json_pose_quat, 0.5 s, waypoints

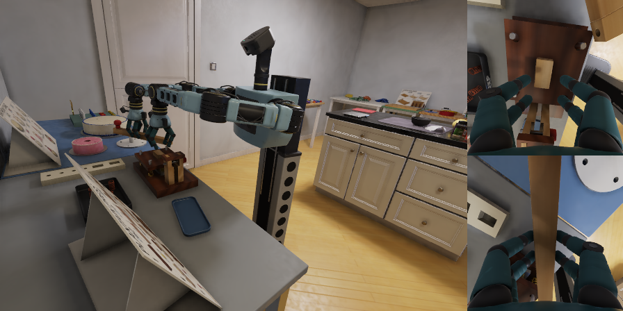R 552 -326 126, 3 -4 -100, -67 -74 1, 23, tips 19 -20 130, 19 20 131, -19 20 130, -19 -20 130. L 478 -93 147, 4 -1 -100, -95 -32 -3, 42, tips 19 29 130, 19 -29 130, -19 -29 131, -19 29 131. Base. Camera 616 859 494, -43 -82 -38, -90 44 7
{"right": {"position": [0.552, -0.326, 0.126], "rotation": [0.013, 0.933, -0.360, 0.020], "gripper": 0.023, "thumb": [0.019, -0.020, 0.130], "index": [0.019, 0.020, 0.131], "middle": [-0.019, 0.020, 0.130], "ring": [-0.019, -0.020, 0.130]}, "left": {"position": [0.478, -0.093, 0.147], "rotation": [0.008, -0.812, 0.583, -0.017], "gripper": 0.042, "thumb": [0.019, 0.029, 0.130], "index": [0.019, -0.029, 0.130], "middle": [-0.019, -0.029, 0.131], "ring": [-0.019, 0.029, 0.131]}, "base": [0.000, 0.000, 0.000]}

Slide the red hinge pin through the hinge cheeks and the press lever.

{"right": {"position": [0.509, -0.270, 0.160], "rotation": [0.031, 0.836, -0.546, 0.035], "gripper": 0.009, "thumb": [0.019, 0.000, 0.122], "index": [0.019, -0.013, 0.113], "middle": [-0.019, -0.013, 0.111], "ring": [-0.019, 0.011, 0.115]}, "left": {"position": [0.440, -0.043, 0.184], "rotation": [0.014, -0.942, 0.325, -0.085], "gripper": 0.045, "thumb": [0.019, 0.031, 0.131], "index": [0.019, -0.031, 0.131], "middle": [-0.019, -0.031, 0.131], "ring": [-0.019, 0.031, 0.131]}}
